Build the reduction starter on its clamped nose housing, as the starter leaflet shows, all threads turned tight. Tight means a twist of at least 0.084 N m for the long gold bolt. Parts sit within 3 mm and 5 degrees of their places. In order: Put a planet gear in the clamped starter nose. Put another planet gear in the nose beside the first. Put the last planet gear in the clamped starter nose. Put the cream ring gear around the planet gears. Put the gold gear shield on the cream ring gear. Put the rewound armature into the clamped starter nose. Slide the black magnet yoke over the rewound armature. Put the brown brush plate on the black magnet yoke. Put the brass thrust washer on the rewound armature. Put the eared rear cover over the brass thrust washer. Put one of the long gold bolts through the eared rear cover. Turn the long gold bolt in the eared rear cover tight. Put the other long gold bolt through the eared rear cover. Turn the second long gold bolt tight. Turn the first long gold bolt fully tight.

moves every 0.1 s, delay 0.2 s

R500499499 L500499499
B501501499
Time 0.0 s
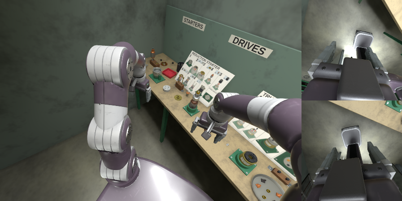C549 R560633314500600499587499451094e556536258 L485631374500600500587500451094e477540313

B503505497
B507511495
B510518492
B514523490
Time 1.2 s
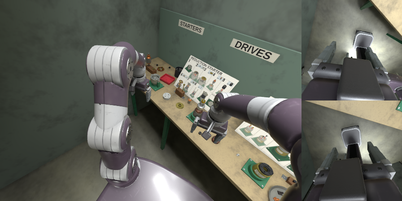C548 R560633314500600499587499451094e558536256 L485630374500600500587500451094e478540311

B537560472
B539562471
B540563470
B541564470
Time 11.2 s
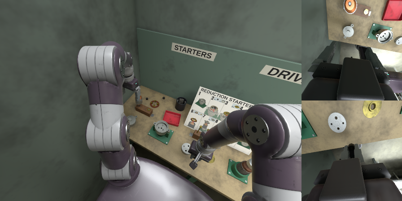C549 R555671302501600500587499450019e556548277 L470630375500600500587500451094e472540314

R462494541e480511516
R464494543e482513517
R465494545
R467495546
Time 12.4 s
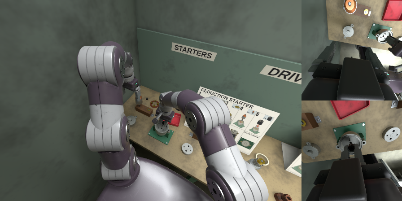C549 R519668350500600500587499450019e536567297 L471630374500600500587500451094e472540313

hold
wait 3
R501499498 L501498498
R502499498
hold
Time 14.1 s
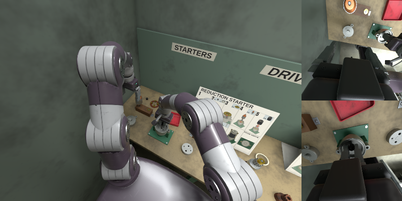C549 R519675351500600500587500450019e535572300 L471630374500600500587500451094e472540313

R500504498
hold
R500499498
hold
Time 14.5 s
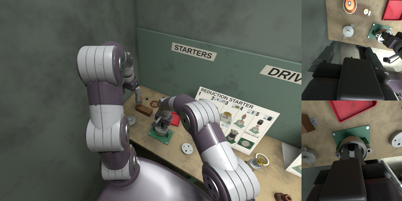C549 R519679351500600501587500450019e534574301 L471630374500600500587500451094e472540313

R500499498499500500510
R500499498499500500504
hold
hold
R501492499
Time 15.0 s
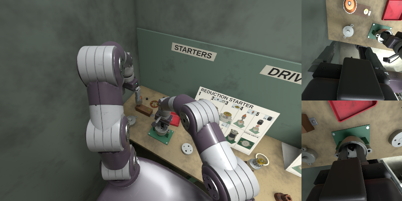C549 R519679351500600500587499450023e534575302 L471630374500600500587500451094e472540313

R501481499
R506473497
R516471493501498500500
R530475489500495500500
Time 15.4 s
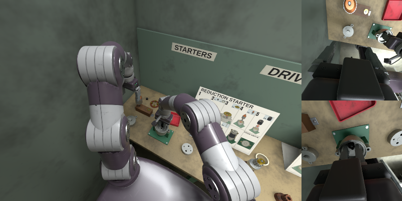C549 R519676351500600500587500450023e535573300 L471630374500600500587500451094e472540313

R543483486500492500500
R551489483500491500497
R554491483500491500500
R555491482499491499500
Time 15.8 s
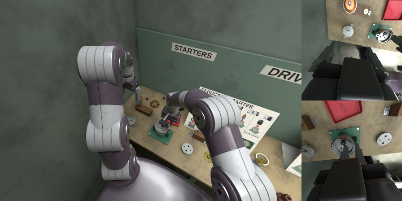C549 R530666347500600500590500456023e542563296 L471630374500600500587500451094e472540313

R555491482500491499500
R555492481500491499500
R555492481500490499500
R555494482499490498497
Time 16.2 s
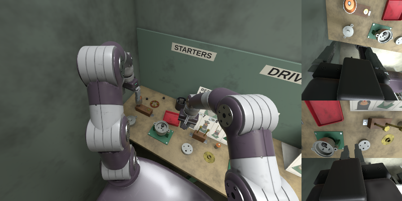C549 R551663341499600501595501468020e553556290 L471630374500600500587500451094e472540313

R555496482499491498500
R556499481499491499500
R556500481500491499500
R556503482500490499500
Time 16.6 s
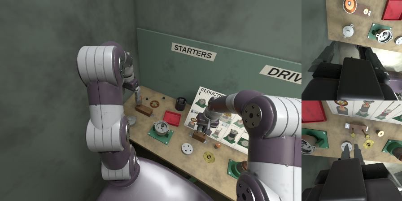C549 R573660334499600500598501481017e564553286 L470630374500600500587500451094e472540313

R555505482500490499500
R555506482500491499497
R555507482500491498497
R555508481500491498497
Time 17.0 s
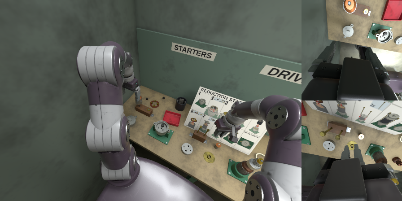C549 R595661326499600500600501494017e576553282 L470630374500600500587500451094e472540313

R555508482500491499500
R555508482500491499500
R555508482499490499500
R554511482499490498500
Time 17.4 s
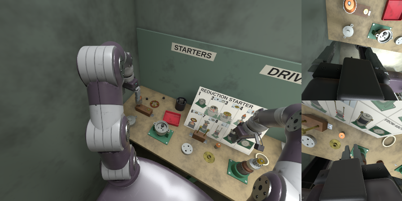C549 R617664319499600501600501507014e588557280 L470630374500600500587500451094e472540313

R553516482500491498500
R550522483500492499500
R547528484500492499500
R544532486500492499500
